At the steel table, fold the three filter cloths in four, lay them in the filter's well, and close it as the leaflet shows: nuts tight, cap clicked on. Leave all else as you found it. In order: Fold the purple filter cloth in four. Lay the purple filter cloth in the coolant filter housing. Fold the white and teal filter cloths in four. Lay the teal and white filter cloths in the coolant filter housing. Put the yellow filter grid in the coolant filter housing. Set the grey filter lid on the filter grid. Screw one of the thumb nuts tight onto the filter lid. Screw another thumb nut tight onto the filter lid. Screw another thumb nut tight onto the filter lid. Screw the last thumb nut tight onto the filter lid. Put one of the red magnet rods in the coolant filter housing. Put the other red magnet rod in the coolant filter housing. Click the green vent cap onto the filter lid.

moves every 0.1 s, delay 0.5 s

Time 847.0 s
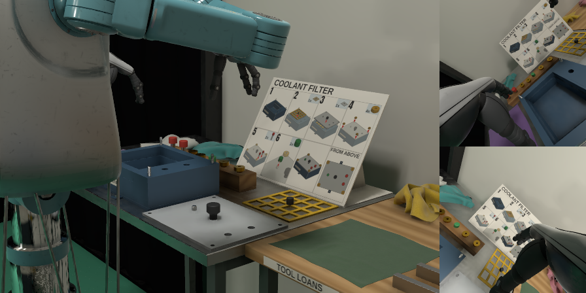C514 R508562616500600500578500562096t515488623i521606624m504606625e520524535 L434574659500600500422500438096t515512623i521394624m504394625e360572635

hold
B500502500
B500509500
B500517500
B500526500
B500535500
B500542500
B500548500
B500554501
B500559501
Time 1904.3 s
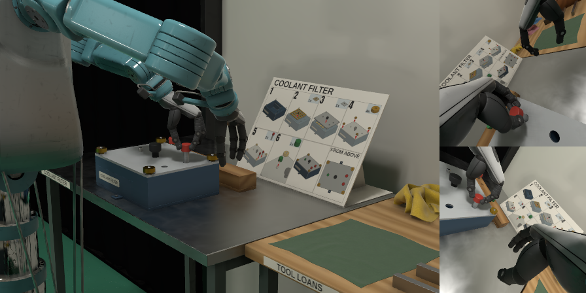C514 R506594590500600500546500589049t516515624i523579625m506579625e486528498 L479597629500600500401500485017t515470624i524440625m506436625e403539678

L500503500
hold
hold
L500502500
L500504500
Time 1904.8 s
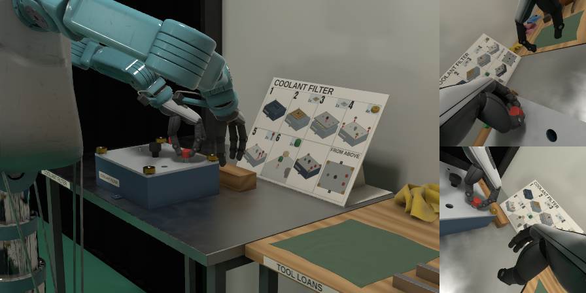C514 R506594590500600500546500589049t516515624i523579625m506579625e486528498 L479601629500600500401500486017t515470624i524440625m506436625e403541677

L500504500
L500503500
L500503500
L500503500t502484495
L500502500
L500502500
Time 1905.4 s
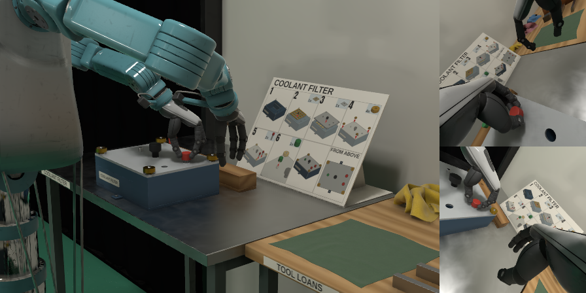C514 R506594590500600500546500589049t516515624i523579625m506579625e486528498 L479602629500600500401500485017t515470624i524440625m506436625e402542676

hold
hold
L500501500
hold
L500502500
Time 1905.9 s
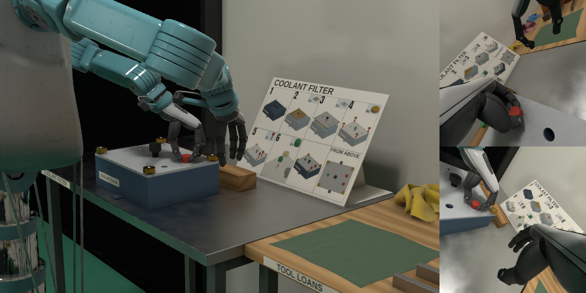C514 R506594590500600500546500589049t516515624i523579625m506579625e486528498 L479604629500600500401500485017t515470624i524440625m506436625e402543676

L500503500
hold
L499504500
hold
L500505500
hold
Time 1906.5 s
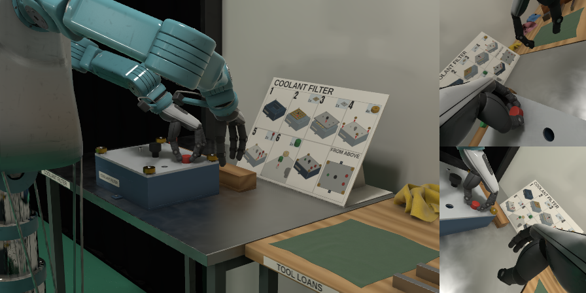C514 R506594590500600500546500589049t516515624i523579625m506579625e486528498 L479604629500600500401500485017t515470624i524440625m506437625e402543676

hold
L499503500
L499501500
L499499500
L499498500
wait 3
L500499500
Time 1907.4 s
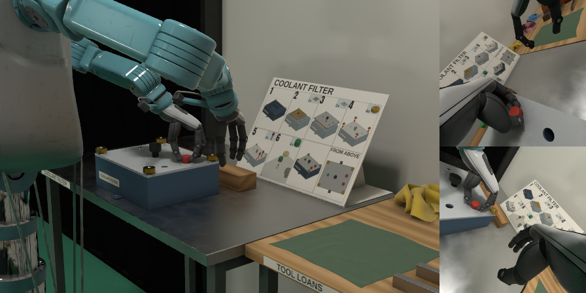C514 R506594590500600500546500589049t516515624i523579625m506579625e486528498 L479604629500600500401500485016t515470624i524441625m506437625e402543676

L500498500
hold
L500498500
Le502496501
hold
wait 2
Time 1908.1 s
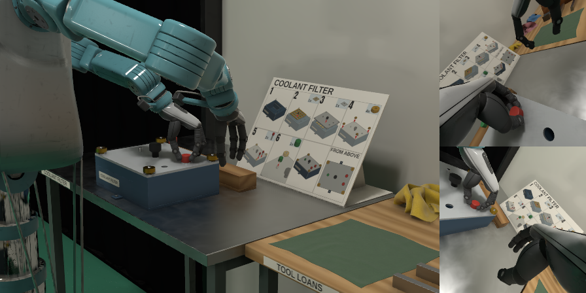C514 R506594590500600500546500589049t516515624i523579625m506579625e486528498 L479604629500600500401500485017t515470624i524441625m506437625e402543676

L500502500
L500503500
L500504500
L500504500
L500504500
L500505500
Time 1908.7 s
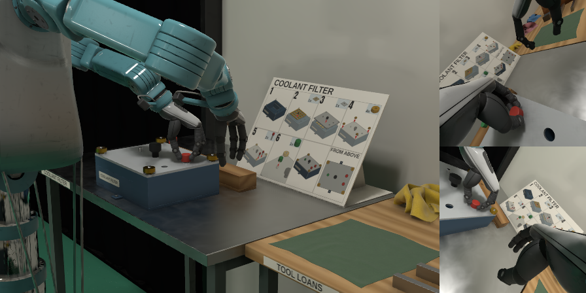C514 R506594590500600500546500589049t516515624i523579625m506579625e486528498 L479603629500600500401500485017t515470624i524441625m506437625e403542676

L500506500
L500507500
L500508500
hold
L499507500t501481494i499505498
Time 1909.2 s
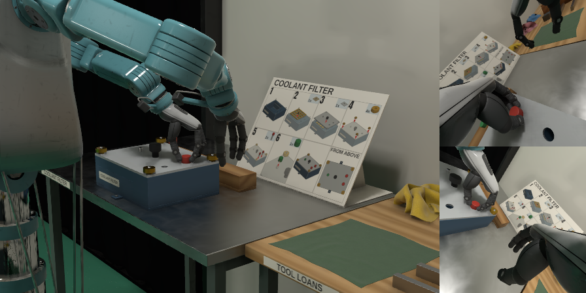C514 R506594590500600500546500589049t516515624i523579625m506579625e486528498 L479604629500600500401500485017t515471624i524441625m506437625e402543676

Li499504498
Lt499488496
hold
Lm499507498
Lt496498500i500503500
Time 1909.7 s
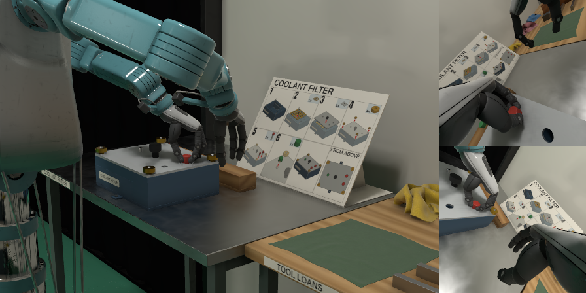C514 R506594589500600500546500589049t516515624i523579625m506579625e486528498 L480605629500600500401500486010t517466623i523445624m506438624e402543675

Lt495502501i500502500m500504499
L498503506t495504502m500504499
L498502506t495505503i500501500m500504500
L498499506t494506503i501500501m500503500
L498498505t494506503i501499501m500502500
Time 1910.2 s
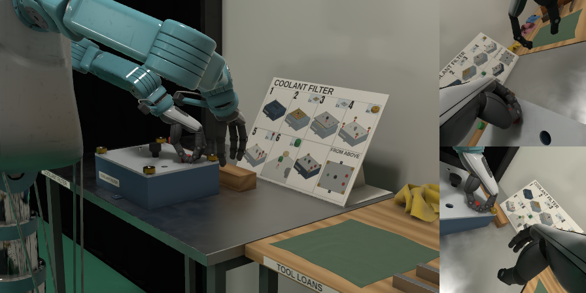C514 R507594589500600500546500589049t516515624i523579625m506579625e486528498 L480605628501600499401501486000t521455619i522446623m506441623e403544675

L498498505t494506502
L498497504t494505501
Lt494505501i500499500
L499498504m500504499
Lm500504499
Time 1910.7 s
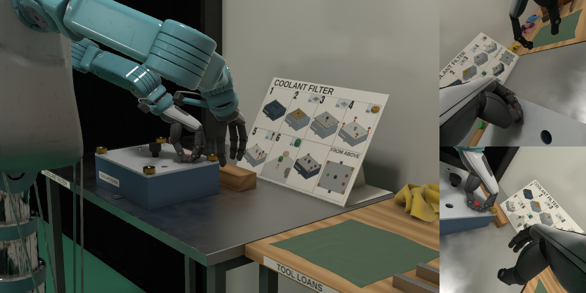C514 R507594589500600500546500589049t516515624i523579625m506579625e486528498 L480605628500600499401500486001t522459622i523446624m507440625e403543675

Lt496500500
hold
Li500499501m499505498
hold
hold
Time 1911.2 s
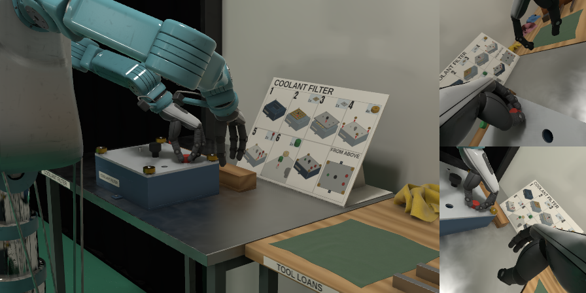C514 R506594590500600500546500589049t516515624i523579625m506579625e486528498 L480604628500600500401500486012t520468624i524445625m507437627e403543676

Lt498499500m500502499
Lt500499500i500501499m501500500
Lt500501500i500500499m500499500
Lt500502500i500498500m500498500
Lt499503500m500498500
Lt499503500i500497500m500497500
Lt498508500i500488500m500494499
Lt497509499i500485499m500492498
Lt497506499i500485499m499494498
Li500494500m499498499
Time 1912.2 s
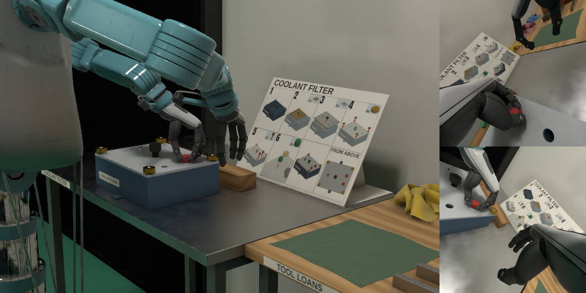C514 R506594590500600500546500589049t516515624i523579625m506579625e486528498 L479604629500600500401500486016t520470625i524442625m507434627e402543676

Lt498501500
hold
L500501500i500501500
L500502500
hold
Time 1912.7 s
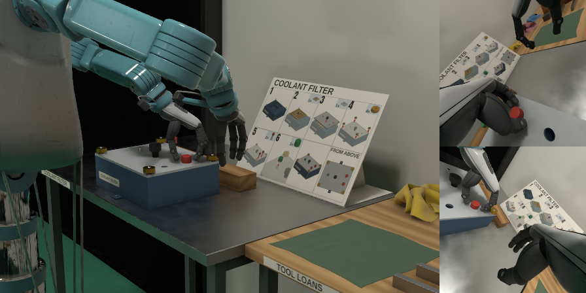C514 R506594590500600500546500589049t516515624i523579625m506579625e486528498 L479604629500600500401500485037t517479624i524428625m507426626e402543676

hold
hold
hold
Lt500495500i500506500m500505500
L499500500t500489500i500511500m500511500
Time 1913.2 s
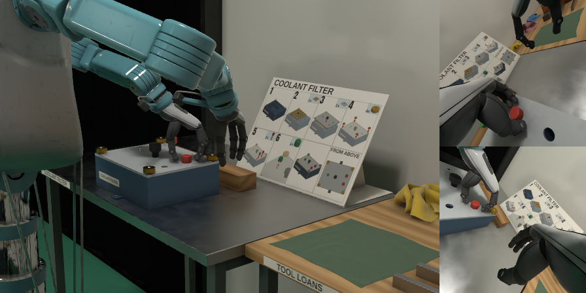C514 R506594590500600500546500589049t516515624i523579625m506579625e486528498 L479604629500600500401500485038t515480624i524426625m506427625e402543676

Lt500497500i500503500m500503500
Lt500495499i499502499m500502499
Lt501491498i499504499m500504498
Lt501484496i499509498m500509497
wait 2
Lt500488497m500508498
Lt500493499i500501500m500505499
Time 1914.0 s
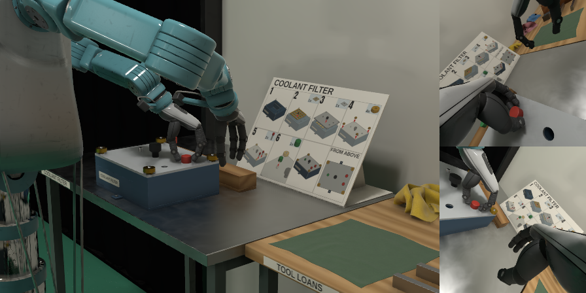C514 R506594590500600500546500589049t516515624i523579625m506579625e486528498 L479604629500600500401500485026t515474624i524433625m506433625e402543676

hold
Lt500493498
Lt500491497i499503499m500507498
hold
L500499500
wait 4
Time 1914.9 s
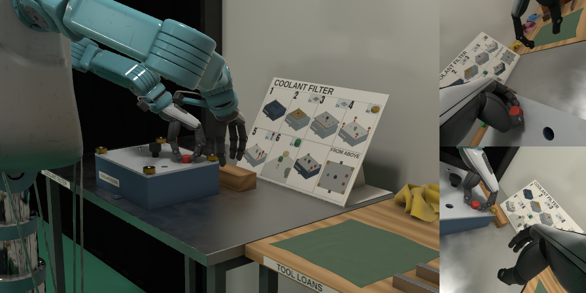C514 R506594590500600500546500589049t516515624i523579625m506579625e486528498 L479604629500600500401500485018t516469624i523438625m507435625e402543676

hold
hold
L500499500
hold
hold
L500499500
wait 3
L500501500t500486496i500505499m499510496
L500502500t500488497i500504499m499508497
L500502500t500496499i500501500m500503499
Lt500501500i499499500m501499500
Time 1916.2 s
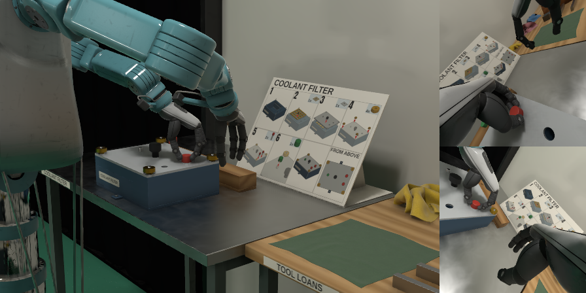C514 R506594590500600500546500589049t516515624i523579625m506579625e486528498 L479603629500600500401500485018t516469624i523438624m507435625e402543676

Lt500502500i499498500m501498500
Lt500502500i500497500m500498500
Lt500502500i500497500m500497500
Lt500505500i500495500m500496500
Li500495500
Lt499505500i501495500
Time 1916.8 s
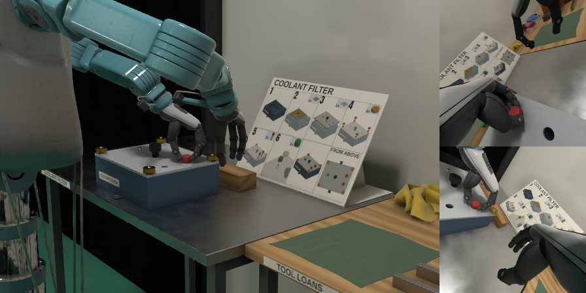C514 R506594590500600500546500589049t516515624i523579625m506579625e486528498 L479604629500600500401500485019t516470624i523437625m507434625e402543676

Li501497501
L500499500
L500495500
L500491500
L500489500
L500489500
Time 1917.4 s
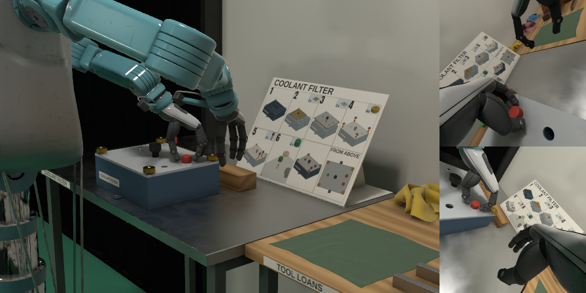C514 R506594590500600500546500589049t516515624i523579625m506579625e486528498 L479604629500600500401500485031t516476624i523431625m507429625e402543676

L500493501
hold
hold
Lt500498501i500504500m500503500
Lt500496501i500506500m500505500
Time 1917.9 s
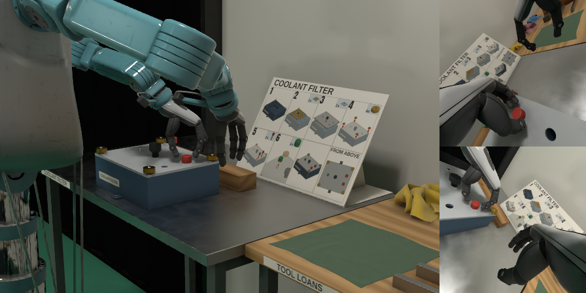C514 R506594590500600500546500589049t516515624i523579625m506579625e486528498 L479601629500600500401500485033t515477624i524429626m507429625e402542677

Lt500495500i500506500m500505500
Lt500494500i500506500m500505500
Lt500494500i500506500m500505500
Li500506500m500505500
Lt500495500i500506500m500505500
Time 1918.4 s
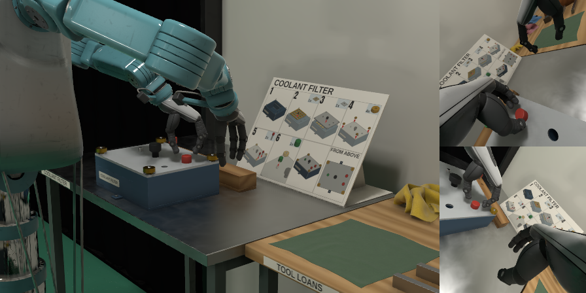C514 R506594590500600500546500589049t516515624i523579625m506579625e486528498 L479599630500600500401500485031t515477624i524431626m507430625e402541677

Lt500495500i500505500m500505500
Lt500495500m500505500
Lt500497499i499503499m500502499
Lt500490497i499505498m499505498
L500501500t500498500i500500499m500501500
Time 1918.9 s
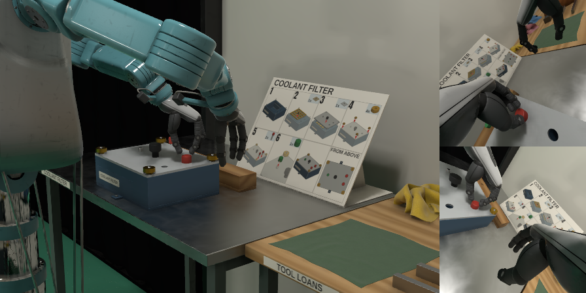C514 R506594590500600500546500589049t516515624i523579625m506579625e486528498 L479599629500600500401500485015t515469625i524440626m507438625e402541677

L500502500
L500503500i500497501m500499501
L500503500i500499501
hold
hold
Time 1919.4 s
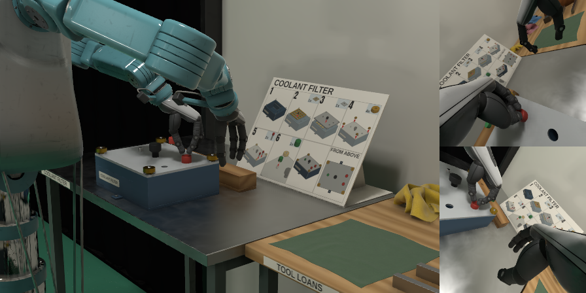C514 R506594590500600500546500589049t516515624i523579625m506579625e486528498 L479599629500600500401500485000t516461623i523447625m506444624e402541677

hold
L500501500
L500503500
L500504500
L499505500
Le501499500
hold
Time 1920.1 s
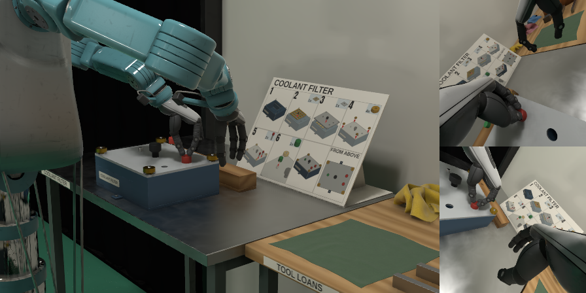C514 R506594590500600500546500589049t516515624i523579625m506579625e486528498 L479600629500600500401500485003t515462625i524444626m506444625e402542677

hold
L499506500m501499502
L499507500
L499509500t500499500m501498502
L499510500m500497502
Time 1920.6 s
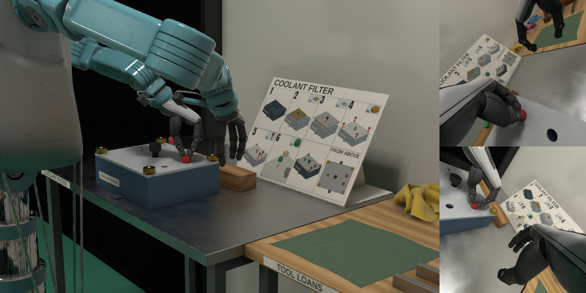C514 R506594590500600500546500589049t516515624i523579625m506579625e486528498 L479601629501600500401501486003t515462625i524444626m506445624e403541677

Lt500499499
Lm500496502
Lm500495502
L498510501t501498500
Lm501494503
Lt501498500
L499509501t501498500
L499503501m501494504
L499496501t501502500i500497500m500491504
L499490502t501509500i501490500m500484503
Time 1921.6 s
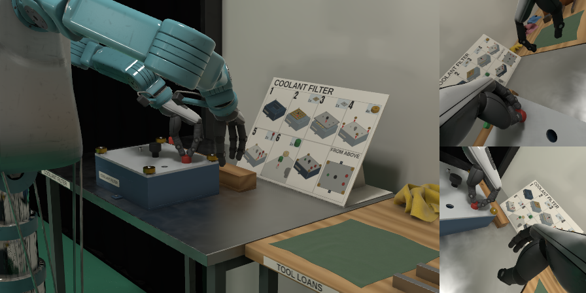C514 R506594589500600500546500589049t516515624i523579625m506579625e486528498 L479601629501600500401501486003t514463624i524444626m506446624e403541677

L499486503t500515500i500486500m500480500
L500487507t500518500i500484500m500486498
L500489513i500488500m500493498
L500490523m500499499
L499491530e489488519
L498493535
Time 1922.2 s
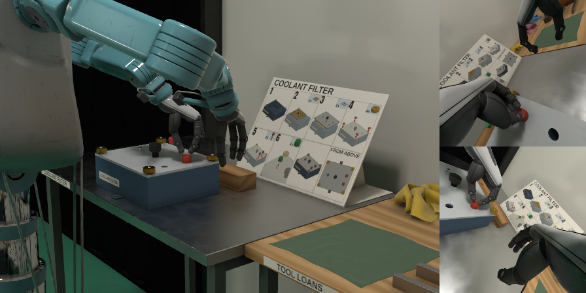C514 R506594590500600500546500589049t516515624i523579625m506579625e486528498 L479598630500600500401500485015t516466624i524439625m507434628e403540678

L497496537
L496498539
L494500541
L492501545
L490501548e476490519
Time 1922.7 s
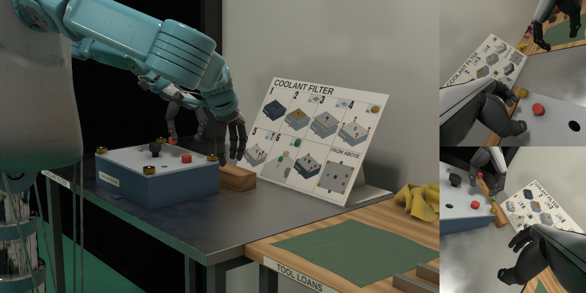C514 R506594590500600500546500589049t516515624i523579625m506579625e486528498 L479593639500600500401500485042t515481624i524425626m507424626e399536684

L489501551e475489518
L489502552e475491516
L488502551e478493513
L488503548e480493511
L490503542e484494508
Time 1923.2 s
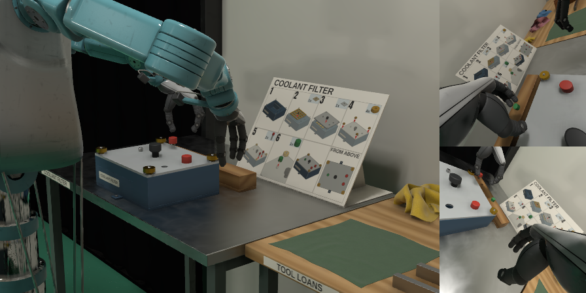C514 R506594590500600500546500589049t516515624i523579625m506579625e486528498 L475592663500600500401500485042t515482624i524424626m507424626e389533694

L491503537e487496506
L492505532e490498504
L493508529e493500502
L494511525e496502500
L494513523e497503500
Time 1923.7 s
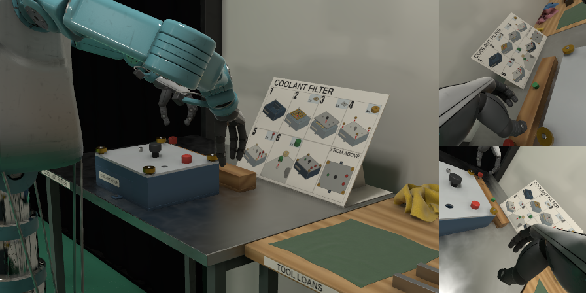C514 R506594590500600500546500589049t516515624i523579625m506579625e486528498 L468593689500600500401500485042t515482624i524424626m507424626e376528702

L496514518
L497513512
L499510506
L499508503
L500507502
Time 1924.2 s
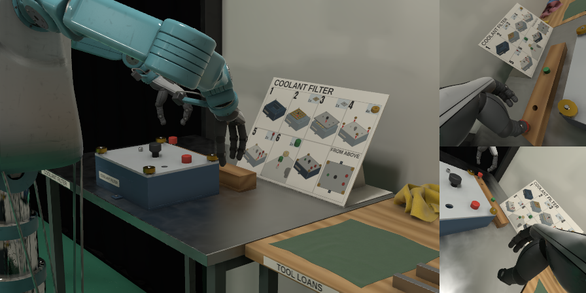C514 R506594590500600500546500589049t516515624i523579625m506579625e486527498 L464597705500600500401500486042t515482624i524424626m507424626e371527703

L500506501
hold
L500502500
hold
hold
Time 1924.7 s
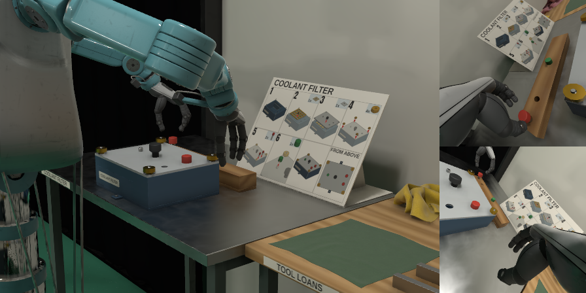C514 R506594590500600500546500589049t516515624i523579625m506579625e486528498 L463603710500600500401500485042t515482624i524424626m507424626e372529703

hold
L500505500t500499500i500501500m500501500
L501511499
L501514499
L500512500
L500509500t500496500i499503500m500502500
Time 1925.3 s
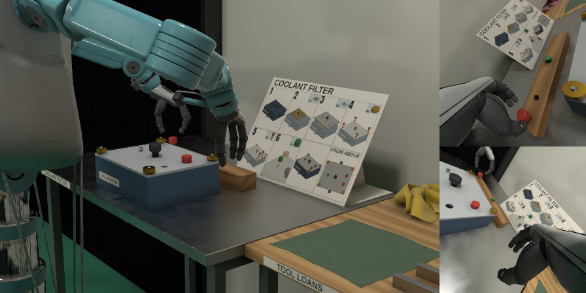C514 R506594590500600500546500589049t516515624i523579625m506579625e486528498 L463604710500600500401500485042t515482624i524424626m507424626e372530702

L500506500t500499500i500501500m500501500
L500504500
hold
hold
Lm500501500
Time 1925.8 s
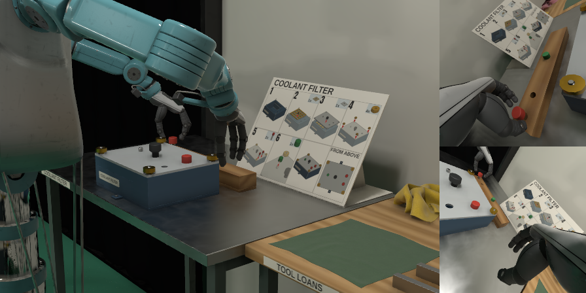C514 R506594590500600500546500589049t516515624i523579625m506579625e486528498 L463610710500600500401500485041t516481624i524425626m507425625e373533701

hold
Lt500498500i500503500m500503500
Lt500492500i500509500m500508500
Lt500489500i500512500m500511500
Lt500499500i499502500m500501500
Lt500492498i499504498m500505498
Lt500499499i500503499m500503499
Lt500490498i499508499m499508498
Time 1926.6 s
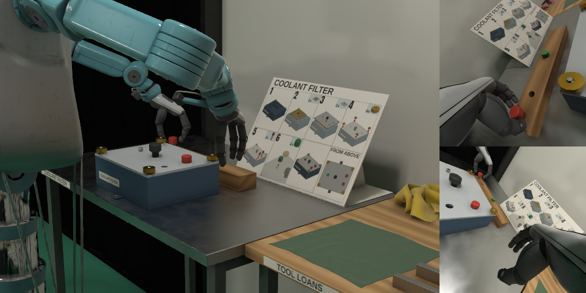C514 R506594590500600500546500589049t516515624i523579625m506579625e486528498 L463611710500600500401500485036t516479624i524428626m507428625e374534700

Lt501484495i499510498m499510497
Lt502479493i498510497m499511496
Lt501482495i499507498m500509497
Lt501487496i499506498m500507497
hold
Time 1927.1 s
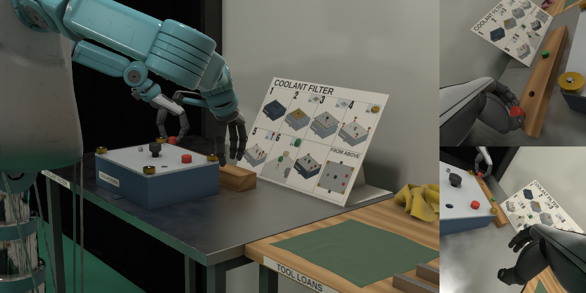C514 R506594590500600500546500589049t516515624i523579625m506579625e486528498 L463611710500600500401500485020t516472624i524437625m507435625e374534700

hold
L500498500
L500496500
L500493500
L500490500
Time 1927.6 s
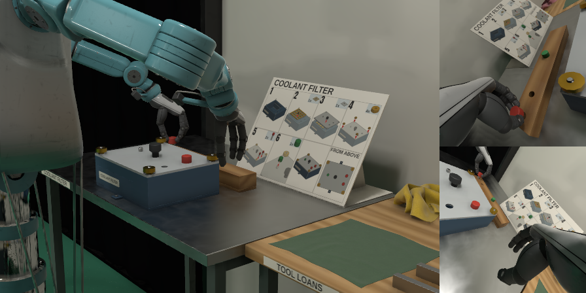C514 R506594590500600500546500589049t516515624i523579625m506579625e486528498 L463611710500600500401500485017t516470624i524439625m506436625e374534700

L500487500
L500485500t500486496m500508497
L500483500t501483495i499508497m500509496
L500481500t501481494m500510496
L500477500t501480494i498509497e496486505
L500475500
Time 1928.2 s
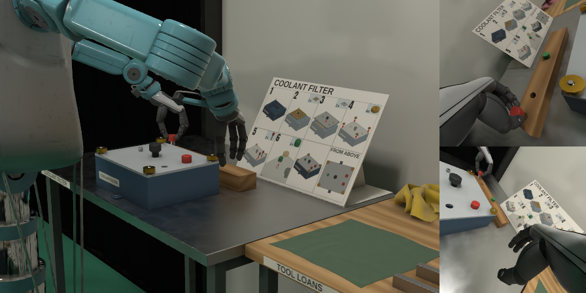C514 R506594590500600500546500589049t516515624i523579625m506579625e486528498 L463608710500600500401500485017t516470624i524439625m506436625e373533701

L500473497m499511496
L501474493
L502475489
L502478485t501482494i499509497
L503483479
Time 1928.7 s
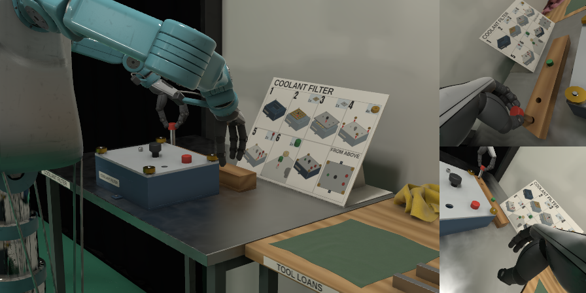C514 R506594590500600500546500589049t516515624i523579625m506579625e486528498 L463599710500600500401500485017t516470624i524439625m506436625e371528703

L505487473
L506490465
L507491460t501483495i498508498m500510496e512498497
L507494458e514498496
L507496456e517500494
